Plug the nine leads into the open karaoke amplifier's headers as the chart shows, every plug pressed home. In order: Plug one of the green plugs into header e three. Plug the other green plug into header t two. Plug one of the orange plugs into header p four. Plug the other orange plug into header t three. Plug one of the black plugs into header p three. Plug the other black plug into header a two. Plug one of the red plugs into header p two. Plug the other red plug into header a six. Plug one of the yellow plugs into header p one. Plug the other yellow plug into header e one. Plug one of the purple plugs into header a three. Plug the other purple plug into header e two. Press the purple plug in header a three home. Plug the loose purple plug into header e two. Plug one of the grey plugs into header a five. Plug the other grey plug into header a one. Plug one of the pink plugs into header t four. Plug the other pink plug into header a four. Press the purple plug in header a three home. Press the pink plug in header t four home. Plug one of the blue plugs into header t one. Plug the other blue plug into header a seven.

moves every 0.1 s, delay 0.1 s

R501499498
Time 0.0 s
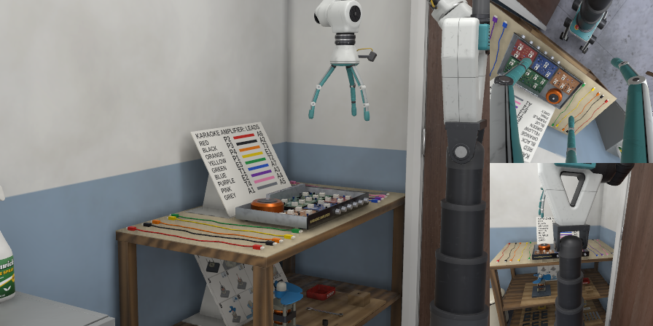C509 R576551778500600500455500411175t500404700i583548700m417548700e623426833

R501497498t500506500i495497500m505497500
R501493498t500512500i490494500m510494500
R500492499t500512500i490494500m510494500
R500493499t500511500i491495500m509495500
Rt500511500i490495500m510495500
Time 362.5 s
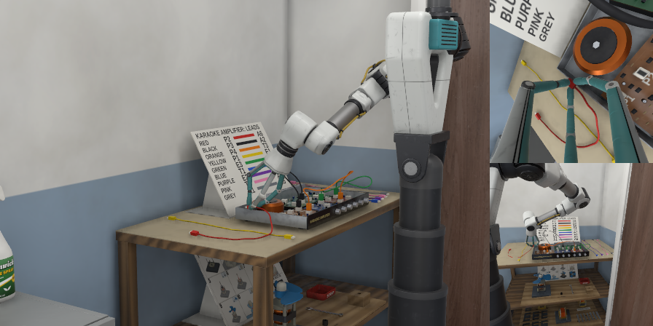C509 R509619784454584529570555455010t500490698i511505698m489504699e612526809

Ri486498496
Rm514500496
Rt500499500i487498496
hold
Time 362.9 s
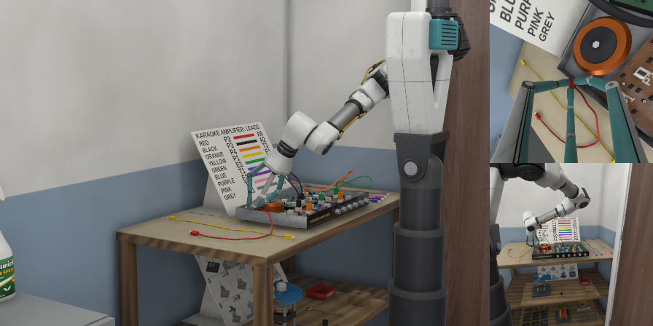C509 R509620784454584529570555455010t500490698i511506699m489504699e612526809

hold
R501501500501501501500t500498500i489499496m511500496
R502502500502501502500t500497500i491500497m508500497
R503504500504501505500t500497501i492500498m507501498
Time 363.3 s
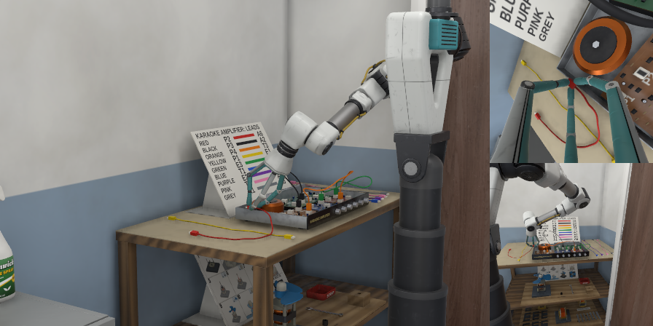C509 R509620784454583530570555455011t500489698i512506699m489505699e612526809

R503503498505500508500t500499500i495497498m505499498
R503504498507500512500m504499499e512515497
R504506497509500514500i496498499
R504507497510500516500
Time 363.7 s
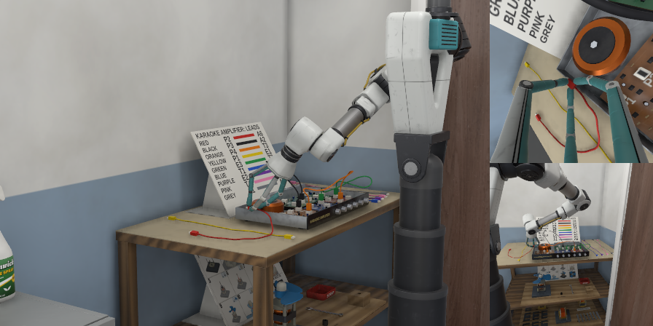C509 R509621784448578534566562457013t500486698i512505698m488504698e614529809

R504508497510500516500i497500500
R504508497510500516500m504501500
R504508497510500516500i498501500m503501500
R504508496509500515500t500501500i499500500m501500500
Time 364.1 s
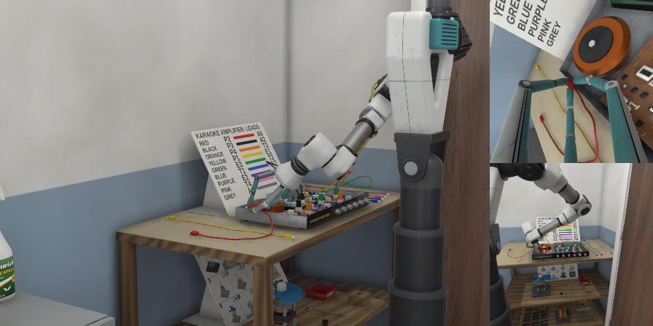C509 R509622784436564542554577465014t500485698i512504699m488504699e618537806

R504507496508500513500t500501500i500500499m500500499
R504505496506500509500t500501499m499500499
R503504497t500502499i501500500
hold
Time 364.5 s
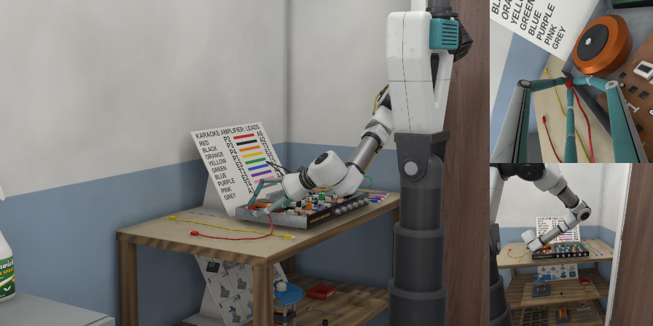C509 R510623784428550548542587473016t500482699i512504698m488504698e620544803

Rt500504499
Rt500505499
Rt500506499
R501501499500500500500t500507499
Rt500507498
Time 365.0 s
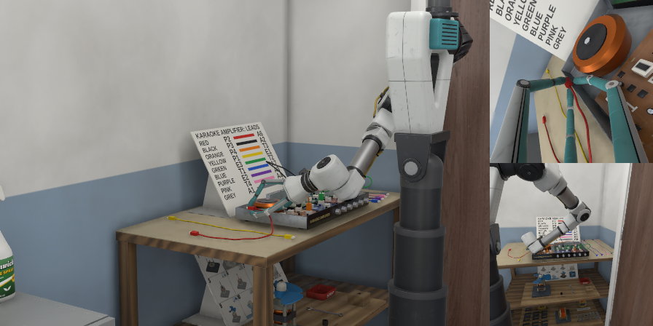C509 R510623784426548548540588474018t500482699i513505699m487504698e620545803

R501501499t500508498
hold
Rt500500501i496500501m503501501
Rt500499501
Rt500499500i496500500
Ri495498500m503499501
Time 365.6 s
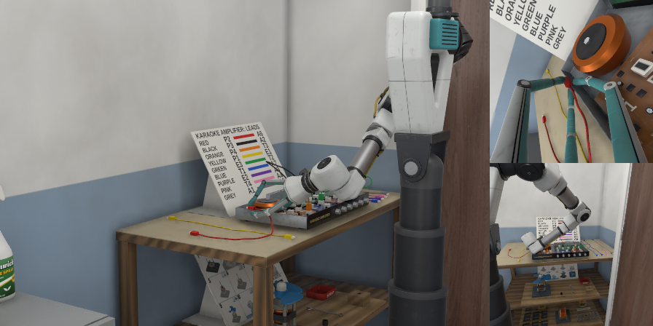C509 R510623783426548548540588474016t500479700i509505700m490505699e620545802

Rm503498500
Rt500501500i500500501m504498500
Rt500501500i501501500m505498500
Rm504498500
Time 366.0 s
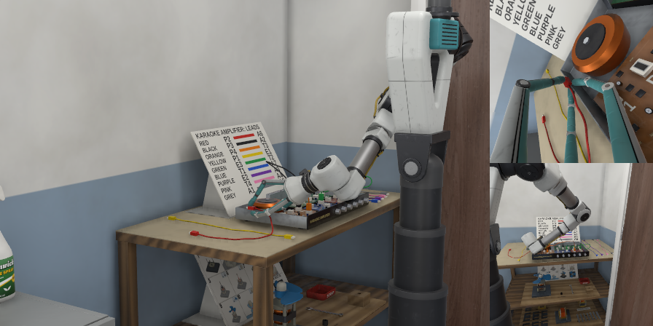C509 R511623784427548548540588474013t500478700i508504700m493504699e620545802

Rt500503499i495498498m502499499
Rt500508498i490494496m507496496
Rt500511496i486492494m511494494
Rt500511497i488493495
Rm511494495
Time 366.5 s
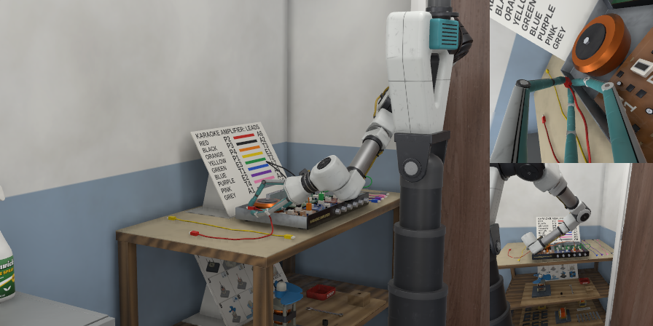C509 R510623784427548548540588474009t500480699i506502699m495502699e620545802

Rt500509498
R500498499i488495495
R500497499
R500494499
R500492499
R500488498
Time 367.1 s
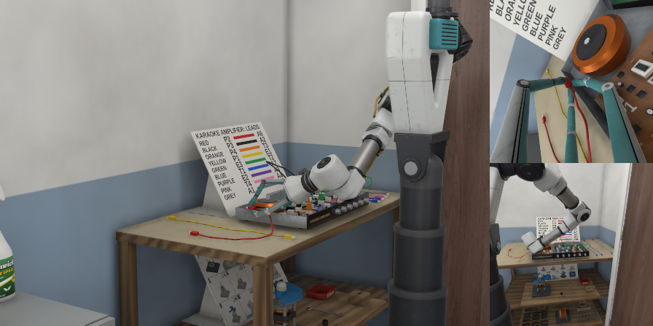C509 R510623784427548548540588474008t500482699i506503699m494503699e620545803

R500485498
R500482498t500504499i487493495m511492495
R501482498t500505499i489494496m511492495
R500485498t500507498i490493496m510494496
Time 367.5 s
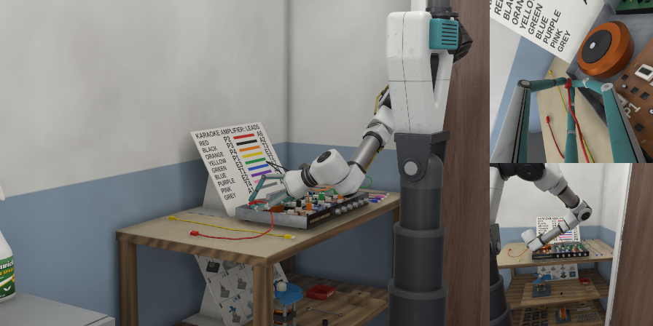C509 R510619784427548548540588474004t500483699i503502698m496502698e621543804

R500490499
R500494499
hold
hold
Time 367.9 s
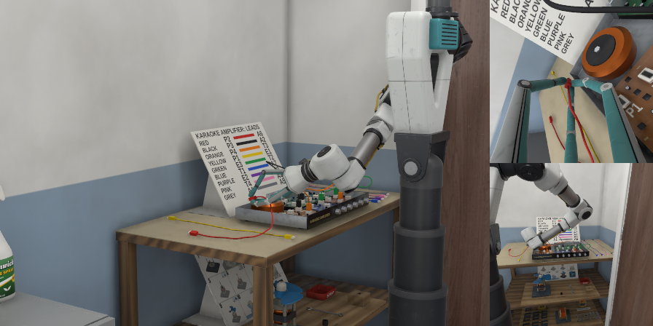C509 R510616784427548548540588474005t500483699i504502699m495502698e621542804

hold
hold
hold
hold
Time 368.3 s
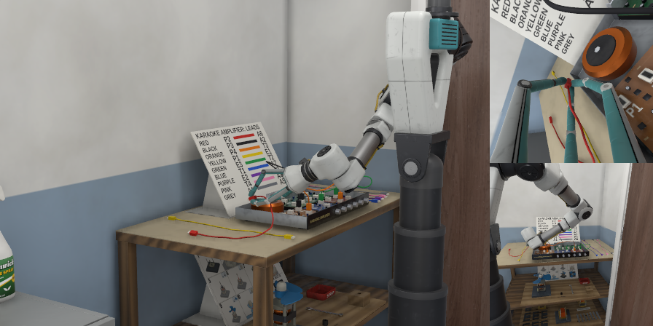C509 R510615784427548548540588474005t500483699i504502699m495502698e621542804

hold
hold
hold
hold
